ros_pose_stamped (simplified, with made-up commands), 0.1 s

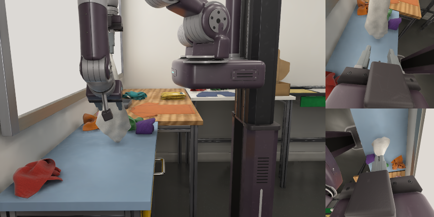R 383 -52 1156, -1 13 -99, 100 0 -1, 2. L 352 145 983, 3 -83 -55, -100 -4 0, 50. Base. Camera 183 993 1136, 0 -98 -19, -100 0 -1
right_pose: {position: {x: 0.3827, y: -0.0524, z: 1.1559}, orientation: {x: -0.705, y: -0.706, z: -0.044, w: 0.050}}
right_gripper: {position: 0.0016}
left_pose: {position: {x: 0.3522, y: 0.1455, z: 0.9832}, orientation: {x: 0.636, y: -0.610, z: 0.339, w: 0.328}}
left_gripper: {position: 0.0503}
base: {forward: 0.0000, left: 0.0000, turn_left: 0.000}

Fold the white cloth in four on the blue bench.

right_pose: {position: {x: 0.3817, y: -0.0525, z: 1.1562}, orientation: {x: -0.751, y: -0.657, z: -0.046, w: 0.046}}
right_gripper: {position: 0.0027}
left_pose: {position: {x: 0.3521, y: 0.1455, z: 0.9833}, orientation: {x: 0.636, y: -0.610, z: 0.340, w: 0.328}}
base: {forward: 0.0001, left: -0.0001, turn_left: 0.000}
